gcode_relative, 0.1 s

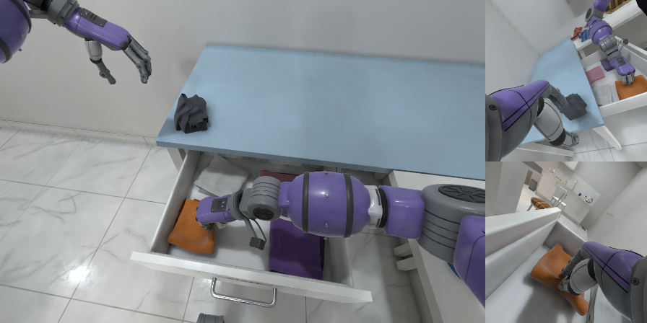R 338 124 713, 0 15 -99, -1 99 15, 2, tips 15 35 125, 23 52 126, 4 52 126, -13 47 122. L 571 351 987, 0 0 -100, -26 97 0, 60, tips 15 -9 124, 21 -84 125, 4 -84 125, -13 -85 122. Base. Head 9 54. Camera 169 11 1268, 58 9 -81, 15 -99 0

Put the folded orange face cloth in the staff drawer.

T1 G91 G1 X0.3 Y-5.9 Z-3.6 A0.0 B0.0 C0.0 S0.0
T2 G91 G1 X0.0 Y0.0 Z0.0 A0.0 B0.0 C0.0 S59.5
